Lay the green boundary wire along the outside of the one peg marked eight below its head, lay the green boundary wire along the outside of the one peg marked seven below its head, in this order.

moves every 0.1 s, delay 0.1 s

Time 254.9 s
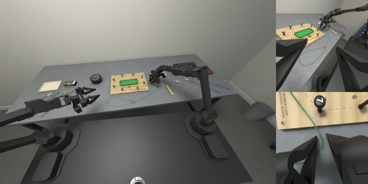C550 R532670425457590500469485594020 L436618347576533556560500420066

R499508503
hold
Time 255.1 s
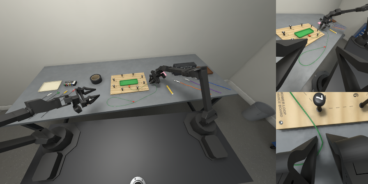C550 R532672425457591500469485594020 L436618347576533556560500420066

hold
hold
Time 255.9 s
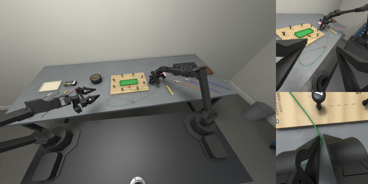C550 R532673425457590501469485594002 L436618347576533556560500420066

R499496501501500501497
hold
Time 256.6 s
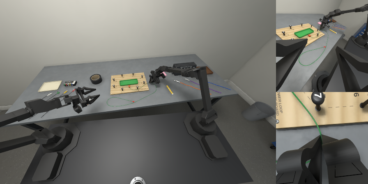C550 R532672426457590501467483593000 L436618347576533556560500420066

R486484527514489501500
R481488525515488501500
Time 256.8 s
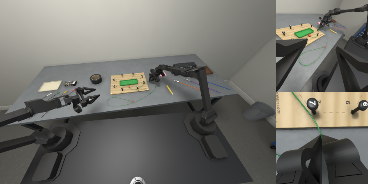C550 R531670429457590503463480591000 L436618347576533556560500420066

R475490522515488500500
R473490518515489500500
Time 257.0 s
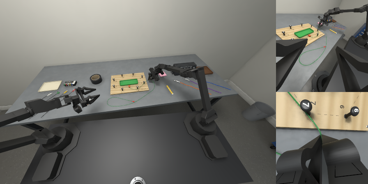C550 R529668433457590507457473586000 L436618347576533556560500420066

R475491514513490500500
R479491510511492500500
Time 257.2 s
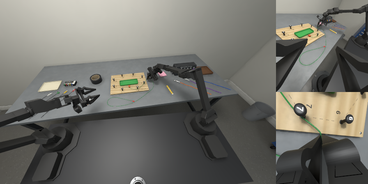C550 R525668436457590510451468581000 L436618347576533556560500420066

R485491508
R489491507506497501500
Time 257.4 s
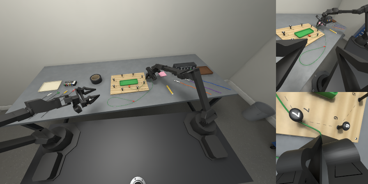C550 R522669437457589512447464577000 L436618347576533556560500420066

hold
hold
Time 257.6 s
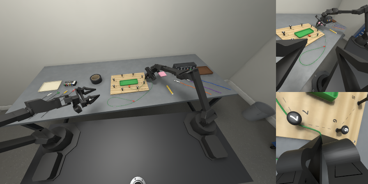C550 R521669437457589513445463575000 L436618347576533556560500420066

hold
hold
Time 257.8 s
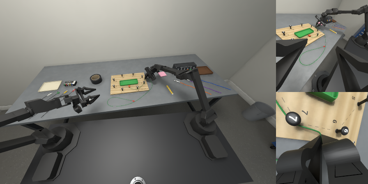C550 R520669437457589513445462574000 L436618347576533556560500420066

R496491505
R497494505503500501516
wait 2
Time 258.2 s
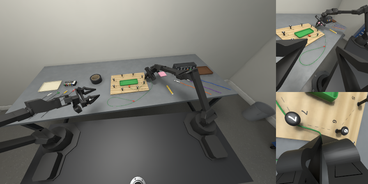C550 R520669437457589514445462574004 L436618347576533556560500420066

hold
R497490504503500502500
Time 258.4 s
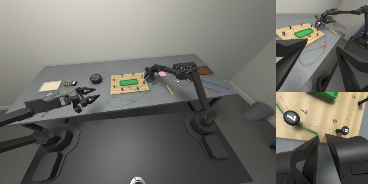C550 R520670438457589514445462574016 L436618347576533556560500420066

R497479505504500502500
R497466506505500503500
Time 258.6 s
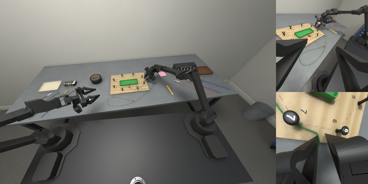C550 R520670438457589514445461574016 L436618347576533556560500420066

R498453507505500503500
R498440507506500504505
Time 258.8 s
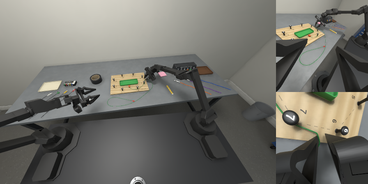C550 R520670438457589514445462574016 L436618347576533556560500420066

R500428506506502505500
R504422502506504505518
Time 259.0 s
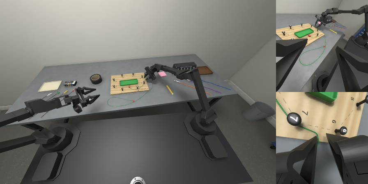C550 R521667437457589513445462574021 L436618347576533556560500420066

R510423491503509505500
R516428479499513505517
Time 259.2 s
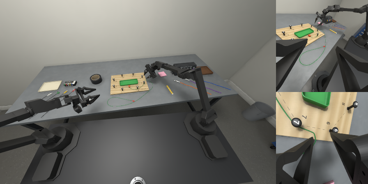C550 R521659437456588515447461575039 L436618347576533556560500420066

R520434471496516505500
R521438469495517505510
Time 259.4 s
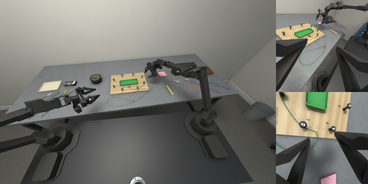C550 R524652433456588516453463580056 L436618347576533556560500420066

R520444472496515504500
R517451477498513504500
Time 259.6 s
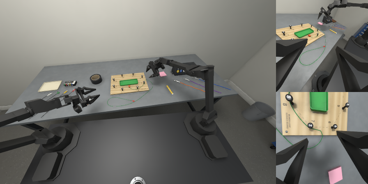C550 R526648430456589515460465585066 L436618347576533556560500420066

R512460484500508503500
hold
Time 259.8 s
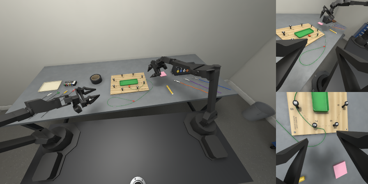C550 R529643425457589515468469590066 L436618347576533556560500420066

hold
hold
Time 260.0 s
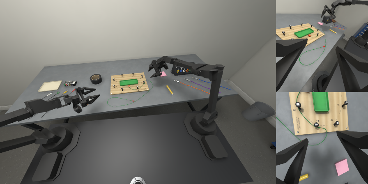C550 R530641423457589515470470590066 L436618347576533556560500420066

hold
hold
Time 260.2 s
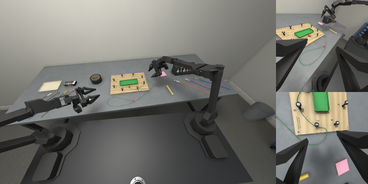C550 R530641423457589515470470590066 L436618347576533556560500420066

hold
hold
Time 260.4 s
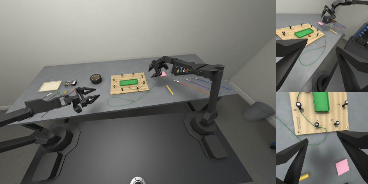C550 R530641423457589515470470590066 L436618347576533556560500420066

hold
hold
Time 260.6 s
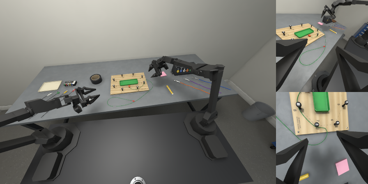C550 R530641423457589515470470590066 L436618347576533556560500420066

hold
hold
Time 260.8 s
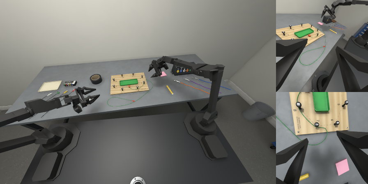C550 R530641423457589515470470590066 L436618347576533556560500420066

done
